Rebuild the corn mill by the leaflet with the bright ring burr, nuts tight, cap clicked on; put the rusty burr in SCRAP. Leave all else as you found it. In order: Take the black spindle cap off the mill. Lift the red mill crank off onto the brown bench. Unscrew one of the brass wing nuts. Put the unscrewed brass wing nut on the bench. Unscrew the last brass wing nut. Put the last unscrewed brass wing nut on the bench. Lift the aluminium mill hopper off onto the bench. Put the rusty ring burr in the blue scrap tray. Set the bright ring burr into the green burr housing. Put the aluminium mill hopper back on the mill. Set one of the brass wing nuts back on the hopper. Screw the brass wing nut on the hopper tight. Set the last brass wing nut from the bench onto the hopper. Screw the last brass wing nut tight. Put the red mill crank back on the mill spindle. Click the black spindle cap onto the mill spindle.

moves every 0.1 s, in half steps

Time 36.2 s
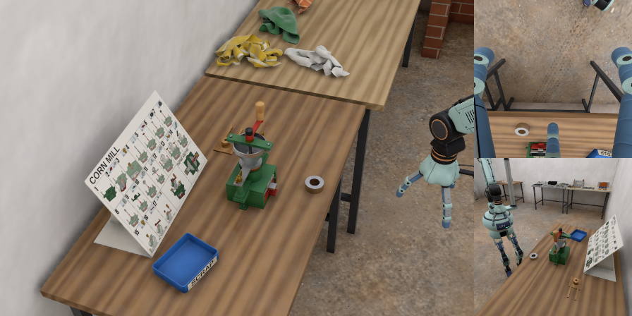C542 R608768502500600500423500436142t500418647i571541647m429541647e639645446

Rt500501500i499500500m501500500
R484494506500502500500t500512500i490494500m510494500
R462484518500506500500
R436472530500514500500t500511499i491495499m509495499
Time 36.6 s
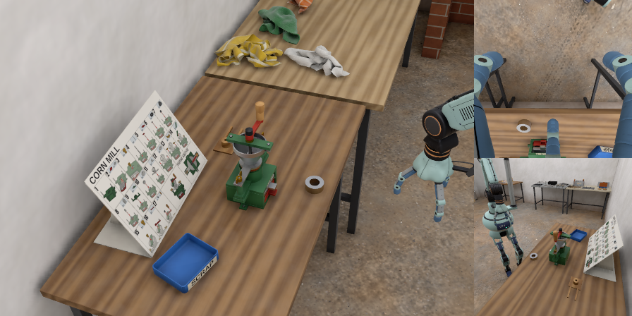C542 R602766504500600500421500438126t500429647i561535647m439535647e638645447

R415462540500522500500t500507499i491495499m509495499
R403458544500526500500t500506500i490495500m510495500
R399456547500530500500t500505500i490494500m510494500
R398456548502532501500t500506500i489494500m511494500
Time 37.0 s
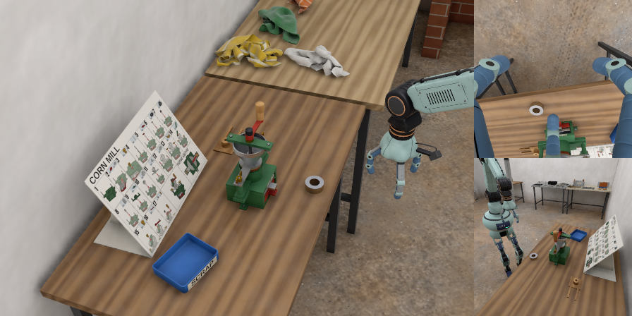C542 R581757514500600500410500456104t500437647i551529647m449529647e630650454

R398456548502534501500t500507500i490494500m510494500
R396454547500534500500t500508500i490494500m510494500
R399456547501532503500t500508500i490494500m510494500
R401456546501530503500t500509500i490494500m510494500
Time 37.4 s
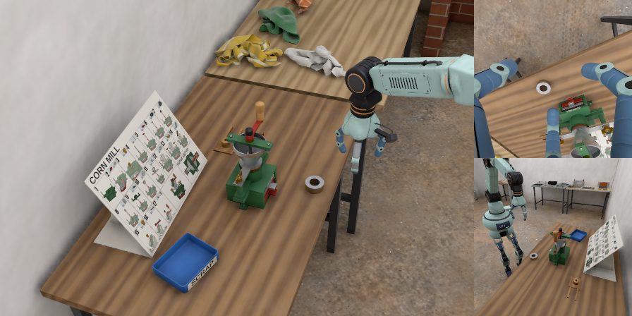C542 R559747524500600500402500479080t500446646i539522647m461522647e619658462

R408460543502524501500t500509500i490494500m510494500
R421466537502518501500t500510500i490494500m510494500
R442476527502512501500t500512500i495497500m505497500
R467486514t500512500i496497500m504497500
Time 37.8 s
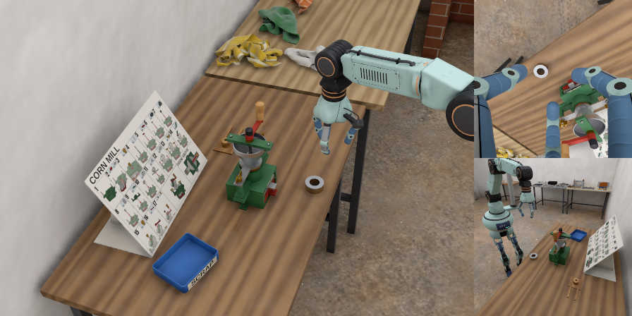C542 R544740531501600500400501492056t500459647i529517647m471517647e607670470

Rt500512500i497498500m503498500
R499498502499500502500t500504499i492496498m508496498
Rt500518494i474485488m526485488
Rt500507498i492496497m508496497
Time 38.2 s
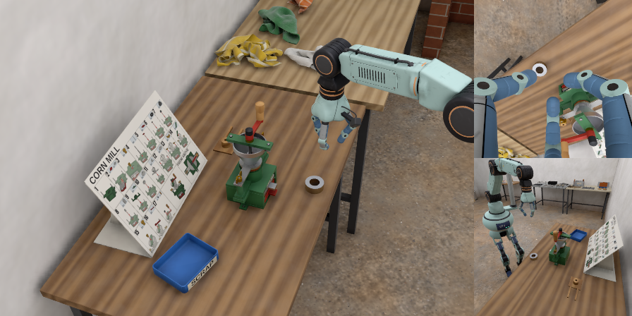C542 R543740531500600500400500492023t500474644i514508642m486508642e606672471

Rt500520493i480489489m520489489
Rt500494503i514508506m486508506 B504501501
Rt500492504 B514502502
B527504504
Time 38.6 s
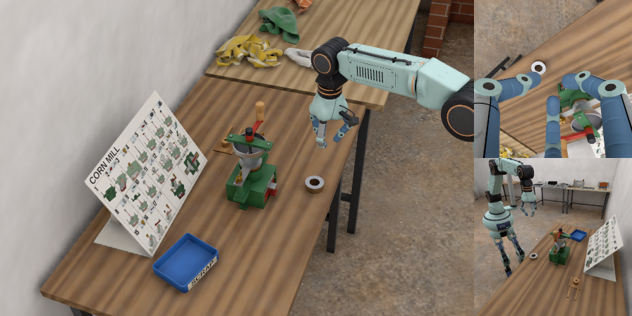C542 R540739532500600500400500491035t500473646i521512645m479512645e604671472

B540506506
B550508508
B557510509
B561511510
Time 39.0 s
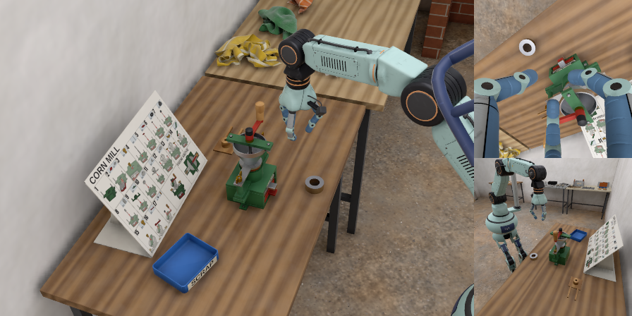C542 R520740545500600500401500489043t500470647i525515646m475515646e588671485

B561510510
B558509510
B551508508
B543507507
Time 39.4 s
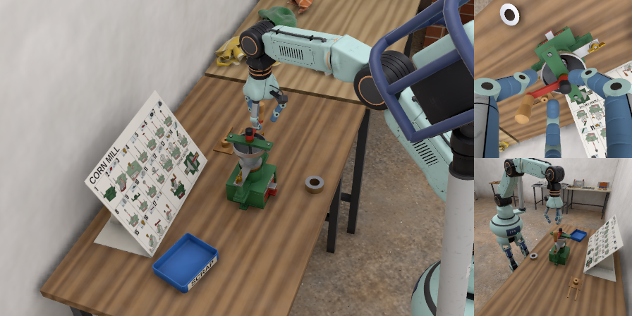C542 R498740558500600500401500486043t500470647i525515646m475515646e567671499

B532505505
B517503503
hold
hold
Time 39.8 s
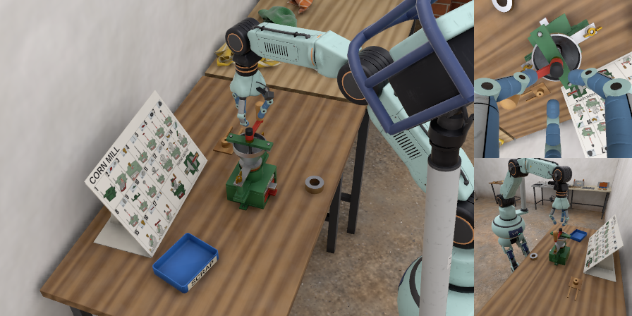C542 R492740561500600500401500485043t500470647i525515646m475515646e559672505

hold
hold
hold
hold
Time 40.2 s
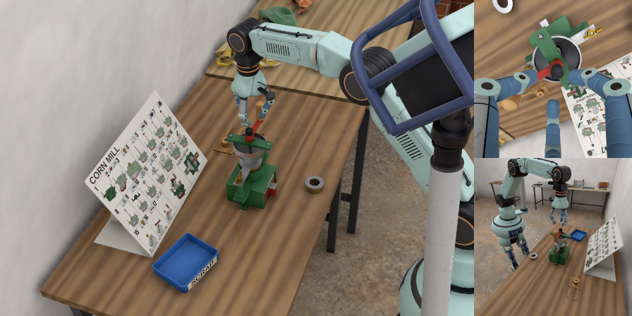C542 R492740560500600500401500485043t500470647i525515646m475515646e559671504

hold
R496518499
R490536497
R490542497500498500500
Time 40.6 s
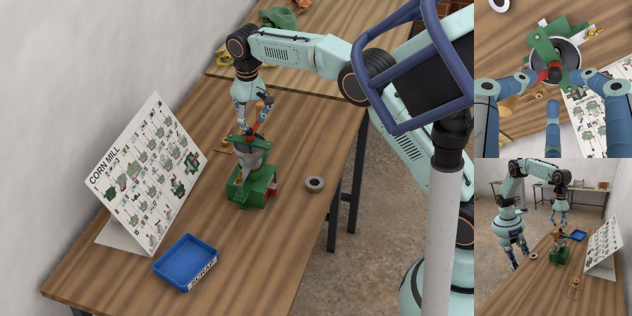C542 R491745560500600500401500485043t500470647i525515646m475515646e558672505

R494538498
R497534500
R500530500
R500518500
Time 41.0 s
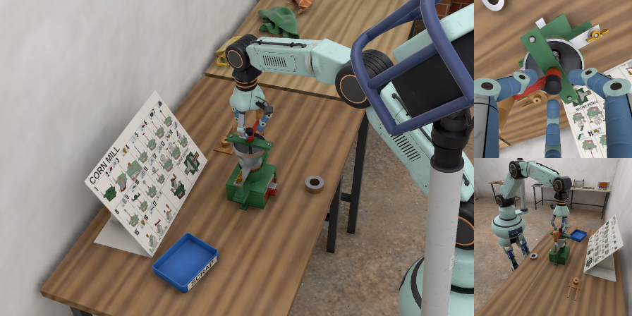C542 R491752560500600500401500484043t500470647i525515646m475515646e557674505

hold
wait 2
Rt500506500i496498500m504498500
hold
Rt500506500i496498500m504498500
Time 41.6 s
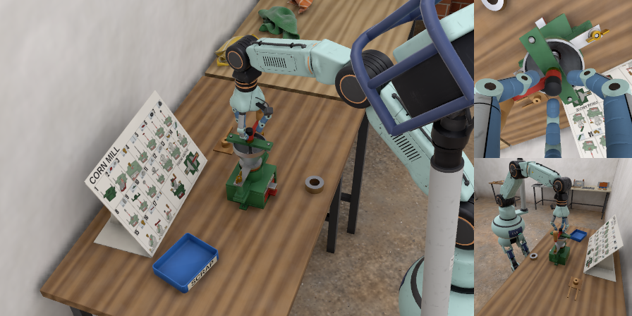C542 R491752560500600500401500484037t500474647i523514646m477514646e557674505

Rt500506500i496498500m504498500
Rt500506500i496498500m504498500
Rt500506500i496498500m504497500
Rt500506500i496497500m504497500
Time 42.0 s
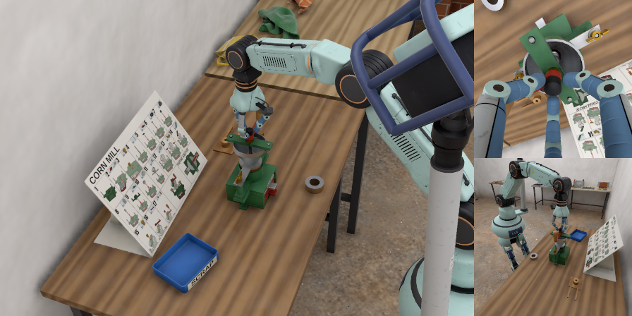C542 R491752560500600500401500484026t500481647i519511646m481511646e557674505

Rt500506500i496497500m504497500
Rt500501499i496497500m504498500
Ri496498500m504498500
Rt500503498i499499499m502499499
Rt500520491i481489488m520488488
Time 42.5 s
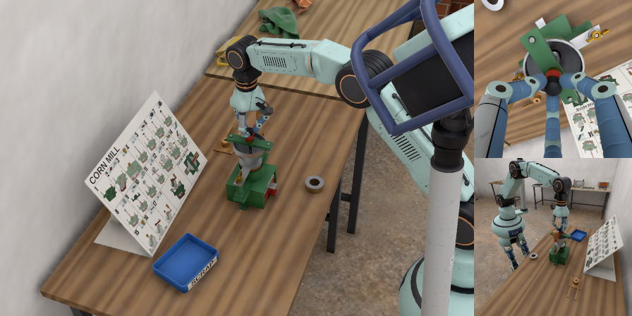C542 R491752560500600500401500484019t500483647i515509647m484509647e557674505

Rt500534479i465480470m536479469
Rt500541468i457476453m544475452
R498492499t500539469
R498480499i458475454
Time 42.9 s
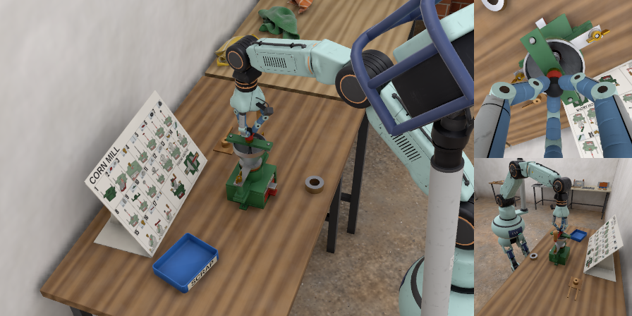C542 R491752560500600500401500484014t500488646i513508645m486510646e557674505

R500468500t500537470
R500464500m542473452
R501468498
R500472500
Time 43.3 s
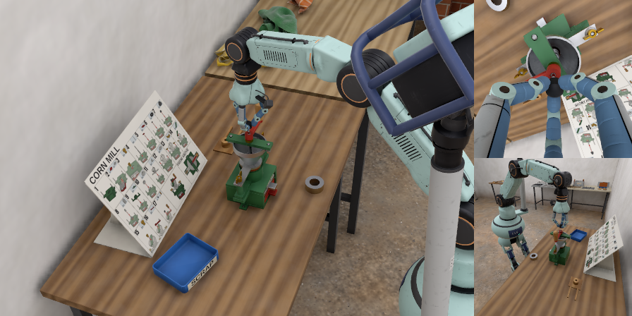C542 R491745560500600500401500484014t500488646i513508645m486509646e558673505

R500478500
hold
R500498500
hold
hold
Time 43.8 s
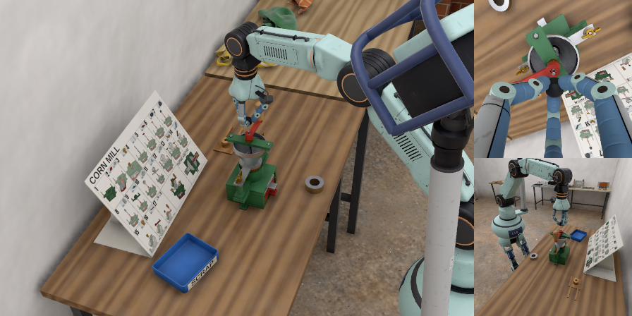C542 R491743560500600500401500484014t500488646i513508645m486509646e558673504

R526510509500504500500t500533476i461478463m539475461
R555522516500508500500t500528481i466481471m534477469
R583540512500514500500t500523486i472484479m529480477
R596556501500518500500t500519490i476486484m525483482
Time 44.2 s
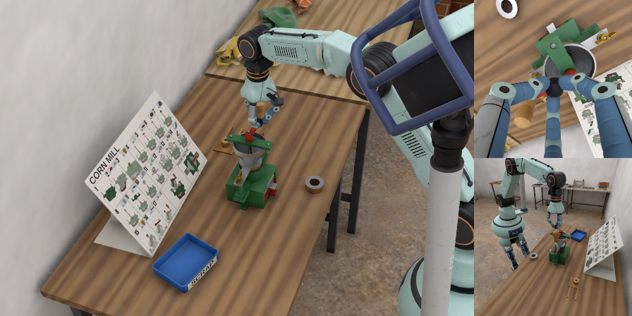C542 R501748562500600500400500490015t500487646i513509645m485509646e564667504

R592572483500522500500t500517491i479487486m523485484
R581586468501526498500t500516492i481489488m521486486
R565598459501528498500t500516492i482490489m520487487
R549606457500528500500t500515492i483491490m519488488
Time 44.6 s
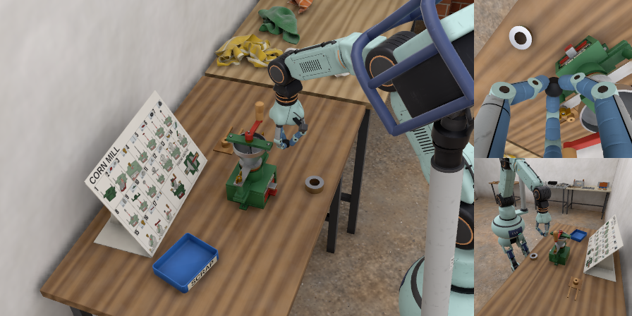C542 R519766556500600501400500509016t500486647i514508646m485508646e572660501

R536614462500528500500t500514493i484491491m518488489
R524618468498528499500
R515618476498524499500i485491491m517489489
R507612483500520500500
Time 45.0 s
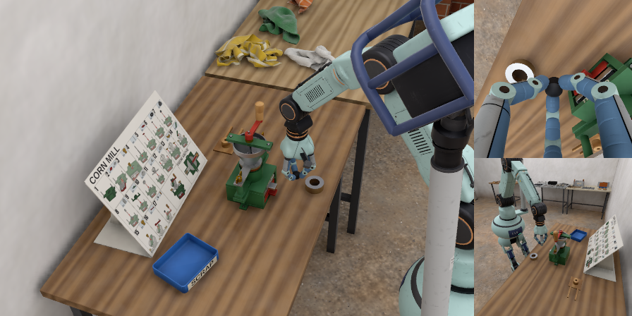C542 R525791549500600500404500529016t500486647i514508646m485508646e568666505

R504590491502514501500t500513494m517489490
R502564497502508501500i485492492
R501546498500504500500i486492492
R500534500
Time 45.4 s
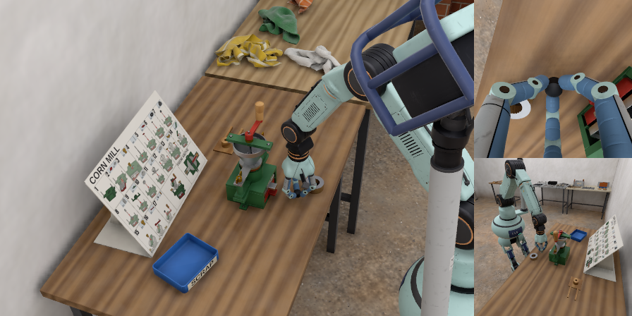C542 R525806548500600500407500536016t500486647i514508646m485508646e562673510

R500530500
R500526500
R500514500
hold
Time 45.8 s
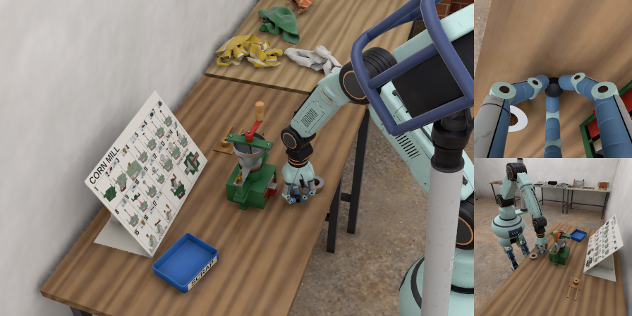C542 R525811548500600500407500536016t500486647i514508646m485508646e561676512

R500506500
hold
Rt500510495i489493494m513492493
R500504500t500503498i496498498m504497498
Rt500499500i501500500m499500500
R500502500t500497500i503502500m497501500
R500498500t500495500i504502500m496502500
R500478500t500485500i512507501m489507500
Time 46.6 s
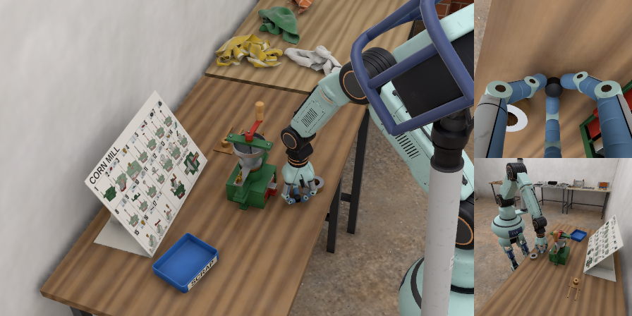C542 R525811548500600500407500536024t500481647i517510646m481510646e561676512

R500452500t500487500i509505501m491506500
R499422502500494500500t500492499m495504500
R498400503500488500500t500498500
R492384507500482500500m501500500
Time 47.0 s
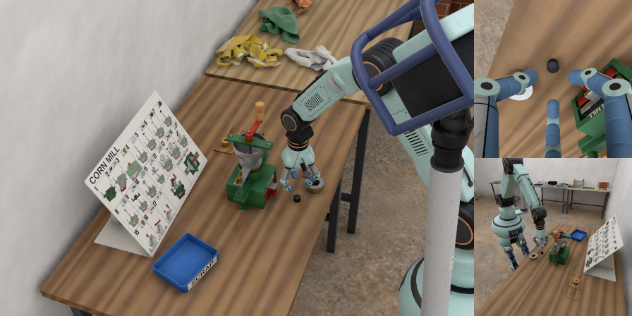C542 R525792549500600501405500530043t500470647i525515647m474515646e566667506

R489384512498478499500
R480384517498476499500t500501500
R471388523500474500500
R458396526500474500500
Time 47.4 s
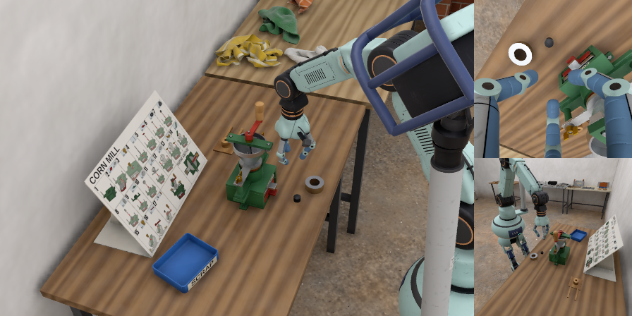C542 R520767553500600500401499512042t500471647i525515647m475515646e572659499

R447398531498474499500
R435410531498474499500
R421420529500474500500
R412442522500478500500
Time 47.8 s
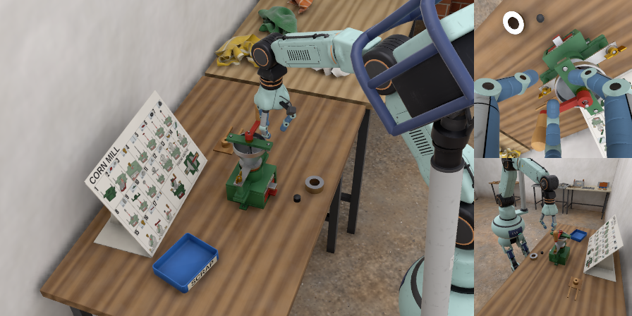C542 R505748559500600500400500493042t500471647i525515647m475515646e568662501

R409464515500484500500
R425494507500488500500
R447520501502492501500
R474536498502496501500
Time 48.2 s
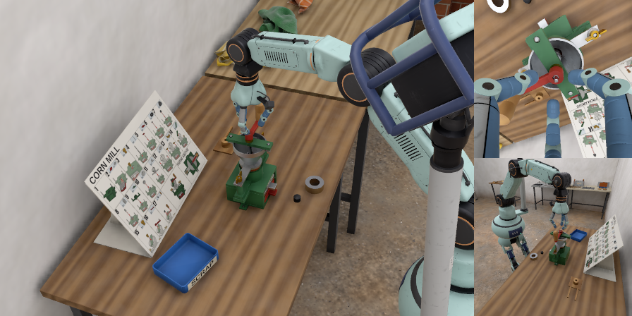C542 R491748560500600500401500485042t500471647i525515647m475515646e558672505

R491542498
R497542500
R500536500
R500524500
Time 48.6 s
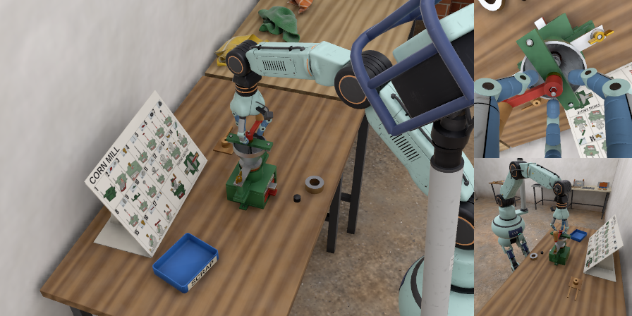C542 R491756560500600500401500485042t500471647i525515647m475515646e557674505

hold
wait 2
Rt500505500i495497500m504498500
hold
Rt500505500m504498500
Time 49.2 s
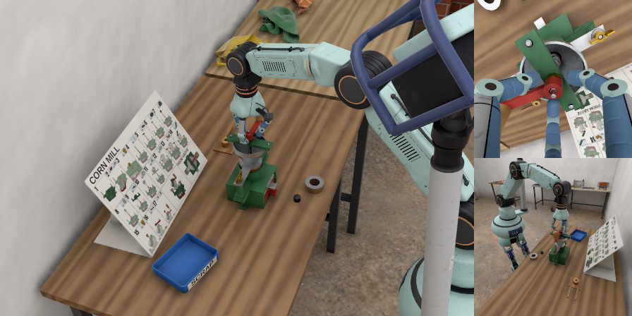C542 R491757560500600500401500485036t500475647i522513647m477514646e557675506

Rt500505500i495497500m504497500
Rt500505500i495497500m504497500
Rt500505500i495497500m504497500
Rt500505500i495497500m504498500
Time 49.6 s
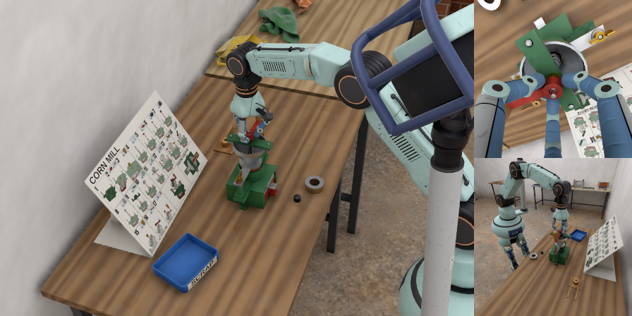C542 R491757560500600500401500485024t500481647i517510647m481511646e557675506

Rt500505500i495497500m504498500
Rt500501500i499499499m501500500
Rt500505497i492495495m507496496
Rt500511494i486492491m514492492
Rt500514493i481489489m518490490
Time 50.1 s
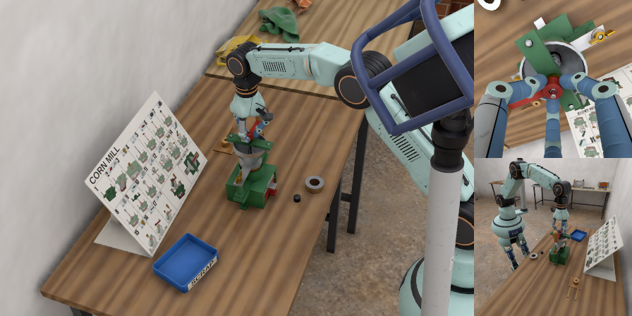C542 R491757560500600500401500485019t500483646i515509646m483509646e557675506

R501494498508500496500i482490490
R500486497522500491500
R498472496524500491500
R500458497
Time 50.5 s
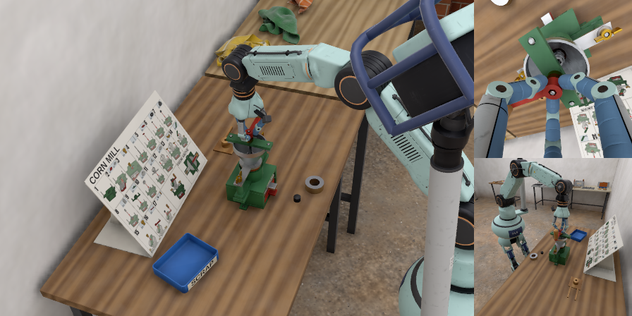C542 R490754560505599512401506485018t500484646i514508646m483509646e556672502

R506456502
R511464508
R528480516
R553502526
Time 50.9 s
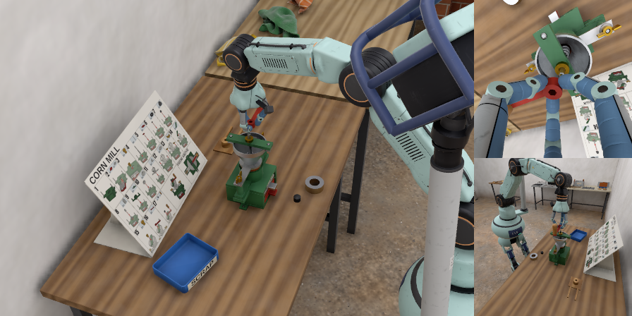C542 R493747561505599513401507485018t500484646i514508646m483509646e559669501

R577526537i483492491
R591544545
R592560548
R584572542
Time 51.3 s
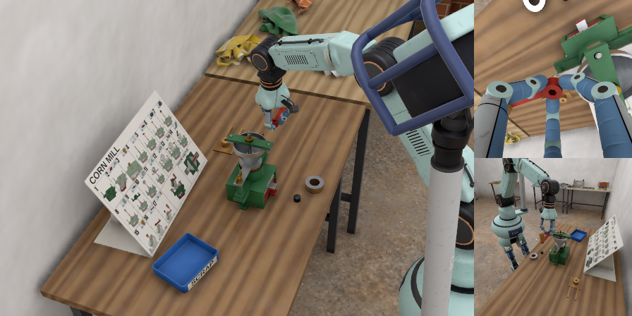C542 R512756570505599512401507485018t500484646i514508646m483509646e567665504

R574586537500500500500
R563596532
R551606528
R537610520
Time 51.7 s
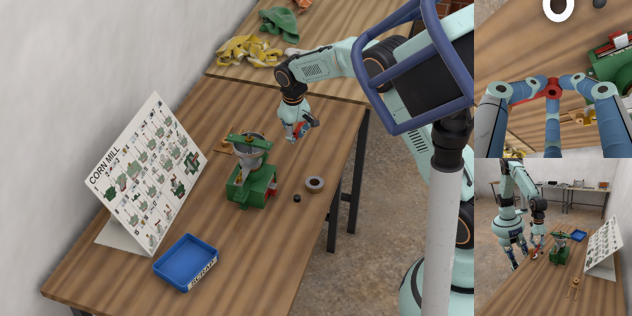C542 R526776578504599512401506485018t500484646i514508646m483509646e569669511

R528614513500500500500
R516612509
R508594506
R503570502
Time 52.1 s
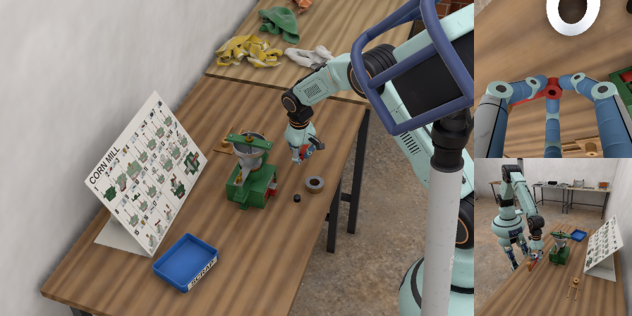C542 R530800580505599511401506485018t500484646i514508646m483509646e566680519

R503548500
R500534500m518490489
R500528500
R500526500
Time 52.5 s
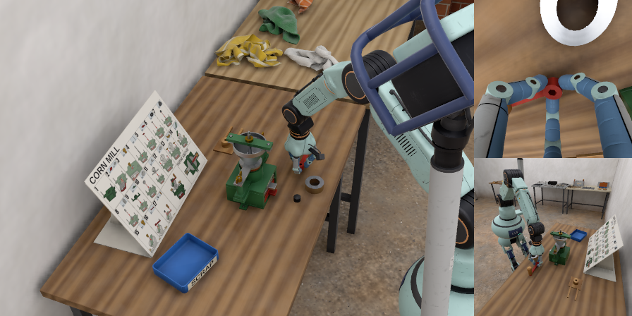C542 R530809580505599512401506485018t500484646i514508646m483509646e564685522

R500518500
R500508500
hold
Ri484493492
hold
R500504500t500507497i492496497m510495496
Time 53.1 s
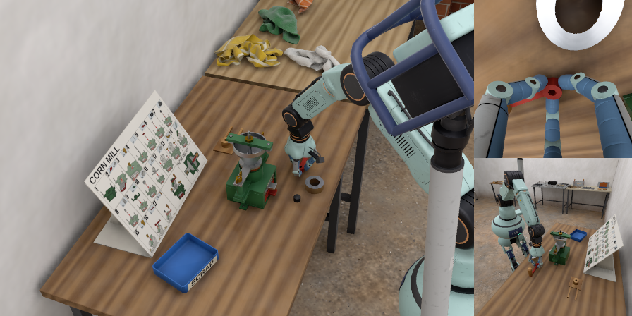C542 R530811580504599512401506485018t500484646i514508646m483509646e563686523

R500502500t500499500i499500500m501500500
Rt500498500i502501500m498501500
R500500500t500496500i504502500m497502500
R500486500493500502500t500489499i511506500m492505499
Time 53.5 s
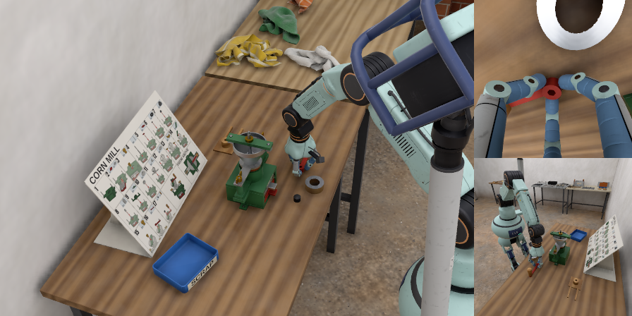C542 R530811580504599512401506485023t500481647i515508645m480510647e563686523

R502464501480500507500t500485500i516510501m487509499
R502432497478498509500t500489500i512507501m491506500
R502402487i506504501m496503501
R504388468497500500500
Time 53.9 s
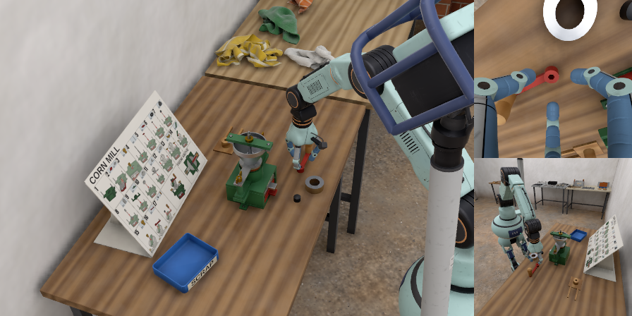C542 R531798579500600501401500484050t500468646i528517646m470517646e568680521

R505390449
R503400432m501500500
R499410417
R490420403
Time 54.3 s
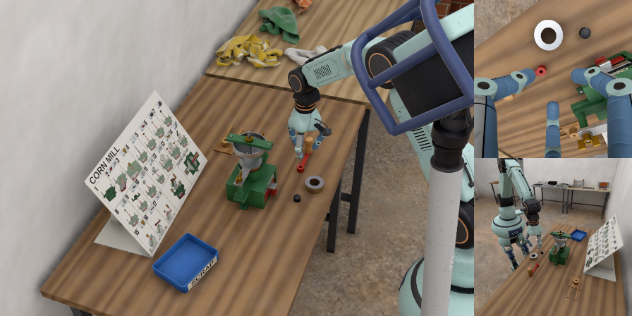C542 R531775565500600501401500485050t500467646i529517647m471517647e574663506

R479434397
R460448396
R440460403
R418474420
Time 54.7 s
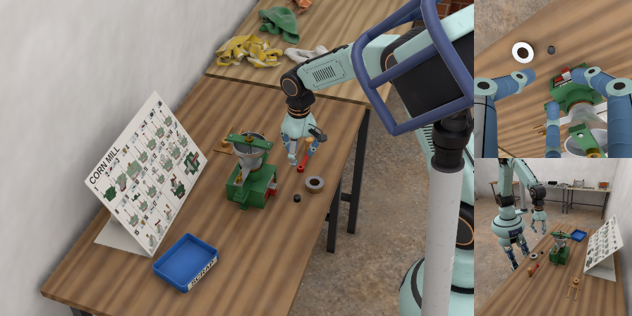C542 R523763543500600501401500485050t500467646i529517647m471517647e577654492

R396486439
R384498462
R377508484
R382516505
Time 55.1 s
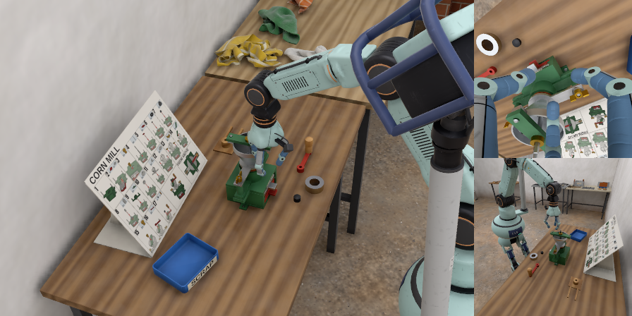C542 R499762534501600501401501484050t500467646i529517647m471517647e565660492

R387524519
R412528522
R441532519
R472524511
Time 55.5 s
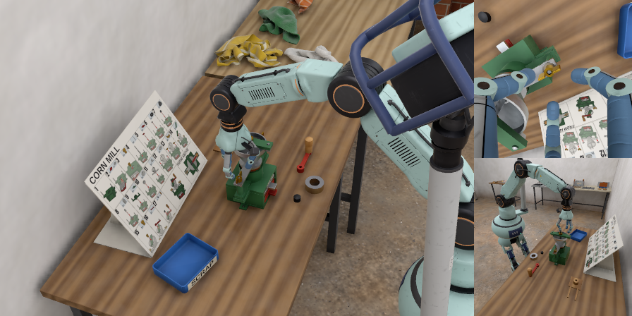C542 R480768538501600500401501484050t500467646i529517647m471517647e551674497

R491512506
R499502502
hold
hold
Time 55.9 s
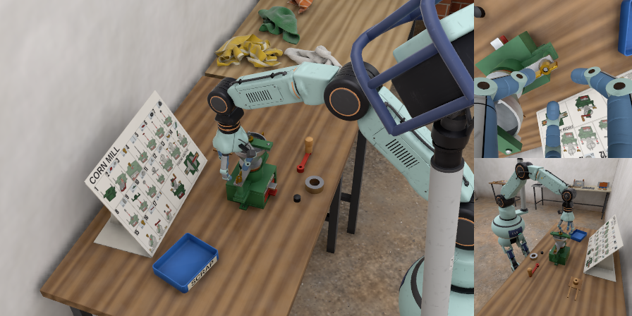C542 R479769538500600500401500484050t500467646i529517647m471517647e550676498

R500518500
R500536500
R500542500
R499534502
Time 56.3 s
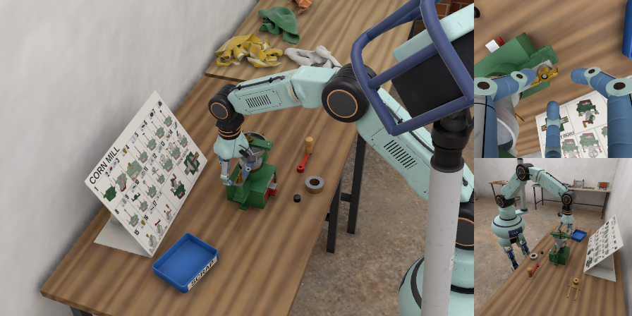C542 R479775538500600500401500484050t500467646i529517647m471517647e549678498

R494520508
R487508515
R482502514
R479500512
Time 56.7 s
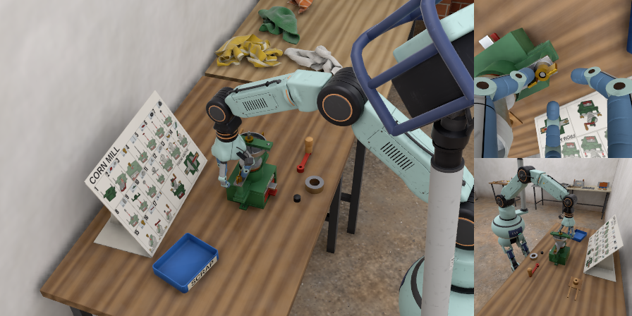C542 R476778540500600500401500485051t500466647i529517647m471517647e546682500

R478500509
R480500507
R482500504t500503500
R484500501t500504500
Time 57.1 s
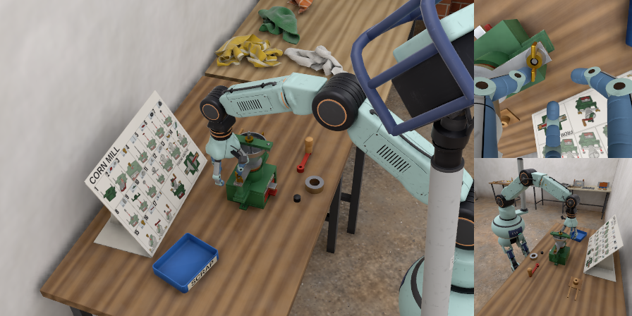C542 R472778542500600500401500484052t500465647i529517647m471517647e544686501

R490500500t500504499
R496502499t500505499
hold
hold
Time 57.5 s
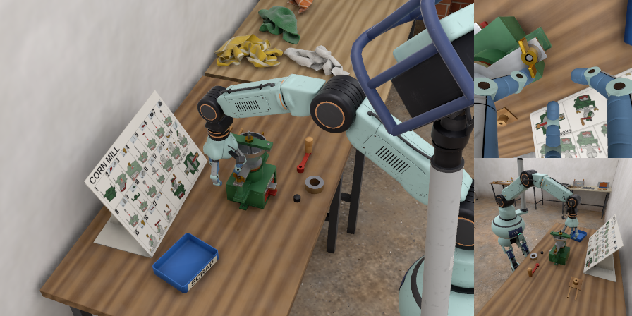C542 R471778542500600500401500484050t500467647i529517647m471517647e543687501

Rt500503499
hold
R493498490
R482498477
